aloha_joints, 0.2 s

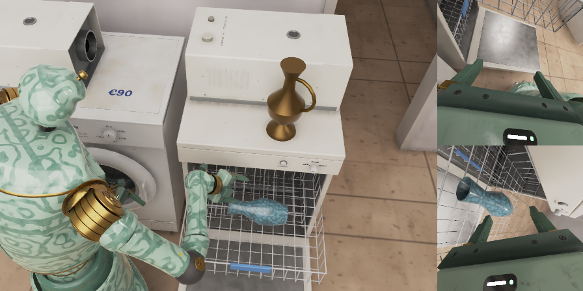R joints 42 35 -53 106 150 91 -62, 591 -226 200, 72 -20 -66, 69 11 72, 80. L joints -10 20 -37 99 -145 26 -45, 284 22 23, 40 -68 -61, -78 -61 17, 110. Torso joints 215. Camera 17 -806 1420, 41 49 -77, 78 -63 1
[-0.173, 0.352, -0.646, 1.728, -2.528, 0.450, -0.782, 1.00, 0.725, 0.609, -0.923, 1.847, 2.625, 1.586, -1.091, 0.73, 0.215]

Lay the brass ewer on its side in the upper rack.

[-0.173, 0.352, -0.645, 1.729, -2.530, 0.451, -0.782, 1.00, 0.771, 0.600, -0.863, 1.891, 2.642, 1.678, -1.034, 0.73, 0.214]
